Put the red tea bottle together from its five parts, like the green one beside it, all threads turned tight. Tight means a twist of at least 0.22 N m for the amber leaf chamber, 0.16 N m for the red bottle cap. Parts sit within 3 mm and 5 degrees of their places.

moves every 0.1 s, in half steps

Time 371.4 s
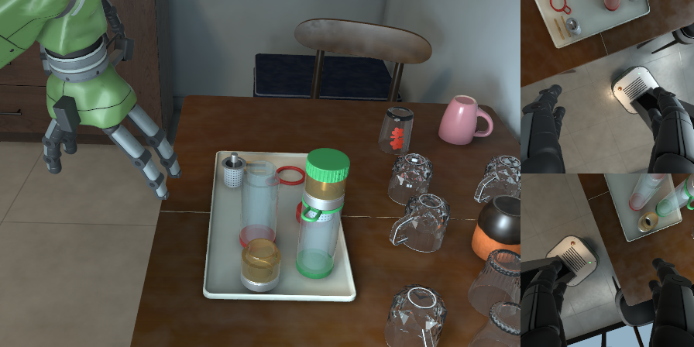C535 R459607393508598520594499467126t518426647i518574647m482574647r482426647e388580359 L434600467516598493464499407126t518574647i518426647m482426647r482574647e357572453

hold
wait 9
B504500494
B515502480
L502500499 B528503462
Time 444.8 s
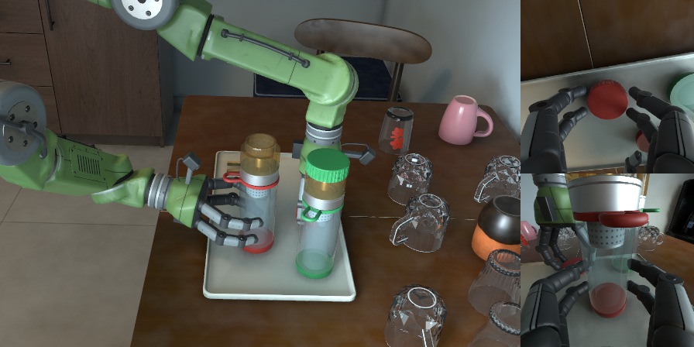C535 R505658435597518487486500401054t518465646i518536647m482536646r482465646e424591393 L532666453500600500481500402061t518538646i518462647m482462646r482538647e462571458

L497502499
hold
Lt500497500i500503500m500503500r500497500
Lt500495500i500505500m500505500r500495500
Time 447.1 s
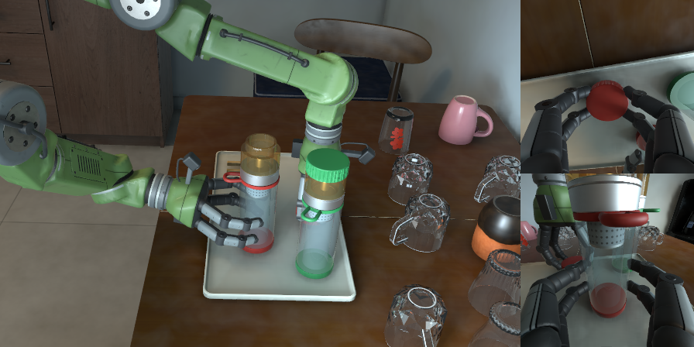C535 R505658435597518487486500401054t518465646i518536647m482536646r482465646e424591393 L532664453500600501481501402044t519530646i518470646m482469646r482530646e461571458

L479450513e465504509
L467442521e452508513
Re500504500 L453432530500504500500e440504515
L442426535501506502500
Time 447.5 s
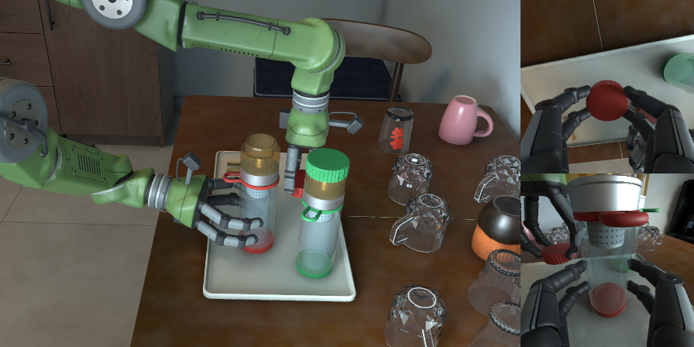C535 R505658435597518486486499401054t518465646i518536647m482536646r482465646e424591393 L525651458501600501480501402044t519530646i518470646m482469646r482530646e450572460

L432420532501508502500
L431412528501508502500
L432408517501510502500
L436406503499510503500e444480503
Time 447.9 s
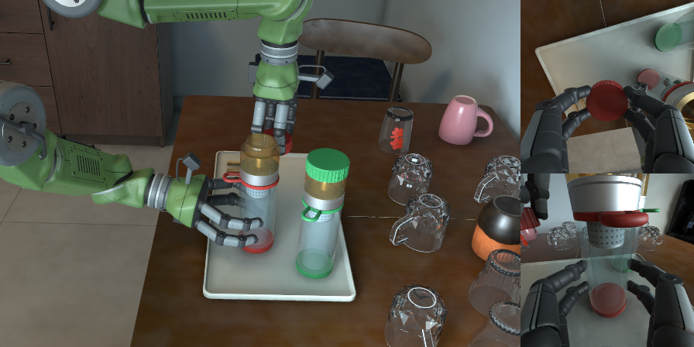C535 R505658435597518486486499401054t518465646i518536647m482536646r482465646e424592393 L511633463502600501473501404044t519530646i518470646m482469646r482530646e434569462

L445404484499510503500e457488497
L455406464501510504500e472492492
L469412441501510504500e491492486
L484422423501510502500e509490481
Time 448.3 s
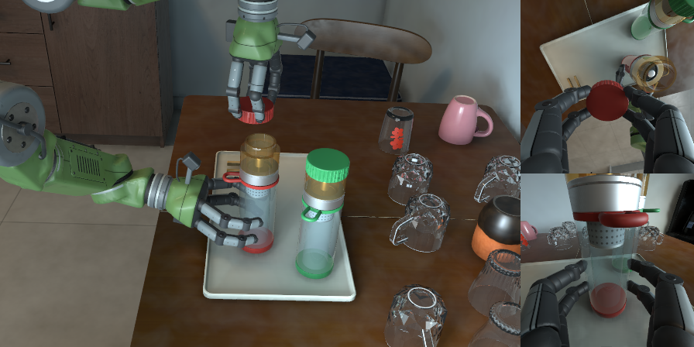C535 R505658435597518486486499401054t518465646i518536647m482536646r482465646e424592393 L503616456501600501467501406044t519530646i518470646m482469646r482530646e427568461

L498440413501508502500e524488476
L508460412499506503500e533484473
L513486422499504503500t499478493i501532488m501532489r501467488
L514504439
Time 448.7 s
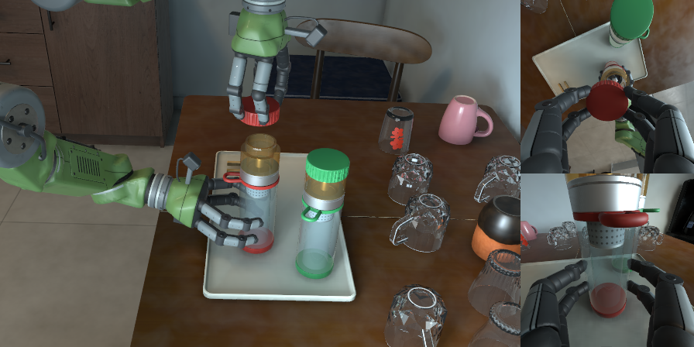C535 R505658435597518487486499401054t518465646i518536647m482536646r482465646e424592392 L505608438500600501463501407044t519530646i518470646m482469646r482530646e432565456

L508518464i501532488m501532489r501467488
L502524485i501532488m501532489r501467488
L497516497i501532488m501532489r501467488
Li501532488m501532489r501467488
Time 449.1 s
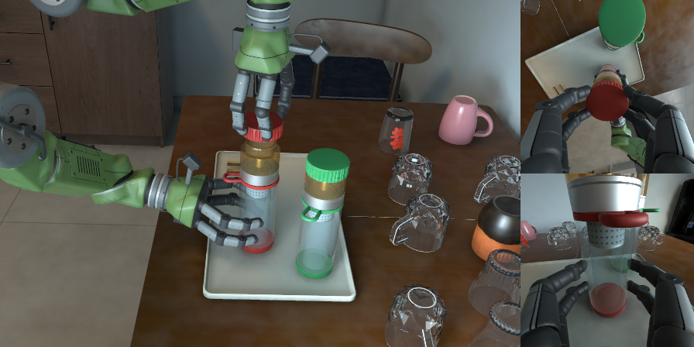C535 R505658435597518487486499401054t518465646i518536647m482536646r482465646e424592392 L506611434500600501463501407044t519530646i518470646m482469646r482530646e433567454

Li501532488m501532489r501467488
L497500499i501532488m501532489r501467488
Li501532488m501532489r501467488
L498504501i502532488m502532489r502467488
